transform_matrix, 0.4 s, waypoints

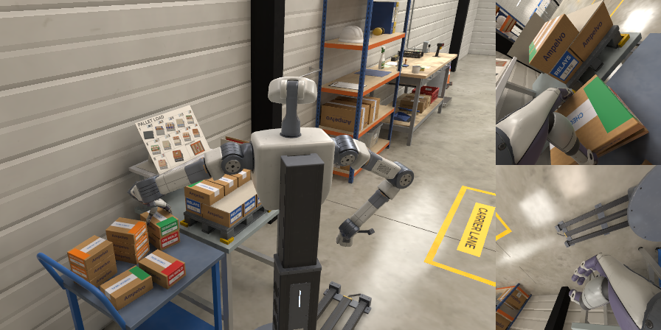R 269 -370 50, 94 -29 -17, -16 5 -99, 15, tips 15 32 124, 24 62 125, 7 62 125, -10 40 66, -21 39 60. L 447 552 121, 8 9 -99, -56 83 3, 96, tips 15 15 121, 21 -111 120, 4 -109 124, -13 -109 120, -28 -104 102. Base. Camera -1344 385 1202, 90 -14 -41, -16 -99 -1
right matrix: -0.297 -0.164 0.940 0.269 -0.955 0.048 -0.293 -0.370 0.003 -0.985 -0.171 0.050; gripper: 0.015; thumb: 0.015 0.032 0.124; index: 0.024 0.062 0.125; middle: 0.007 0.062 0.125; ring: -0.010 0.040 0.066; little: -0.021 0.039 0.060
left matrix: -0.825 -0.559 0.084 0.447 -0.553 0.829 0.087 0.552 -0.118 0.025 -0.993 0.121; gripper: 0.096; thumb: 0.015 0.015 0.121; index: 0.021 -0.111 0.120; middle: 0.004 -0.109 0.124; ring: -0.013 -0.109 0.120; little: -0.028 -0.104 0.102
base: 0.000 0.000 0.000

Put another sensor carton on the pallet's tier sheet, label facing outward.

right matrix: -0.297 -0.165 0.940 0.269 -0.955 0.048 -0.294 -0.370 0.003 -0.985 -0.171 0.050; thumb: 0.015 0.031 0.125
left matrix: -0.834 -0.544 0.089 0.448 -0.538 0.839 0.080 0.547 -0.118 0.019 -0.993 0.147; thumb: 0.015 -0.009 0.125; index: 0.021 -0.095 0.125; middle: 0.004 -0.093 0.126; ring: -0.013 -0.103 0.122; little: -0.028 -0.105 0.103
